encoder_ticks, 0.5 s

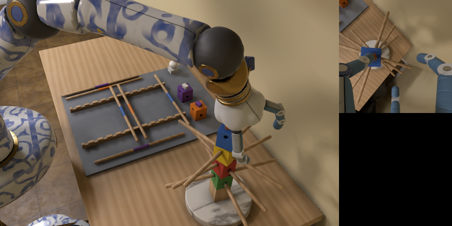R joints 25 42 -29 58 41 70 21, 606 -347 315, 43 5 -90, 24 -97 6, 93, tips 0 -55 146, 48 28 147, -47 27 147. Torso joints 574. Base. Camera 272 -706 807, 29 67 -68, 92 -40 0
2329,2526,1716,2713,2519,2847,2284,93,0,-55,146,48,28,147,-47,27,147,574,0,0,2048

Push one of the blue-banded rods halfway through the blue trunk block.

2319,2514,1710,2717,2507,2840,2287,95,0,-56,146,48,27,147,-47,27,147,574,0,0,2048
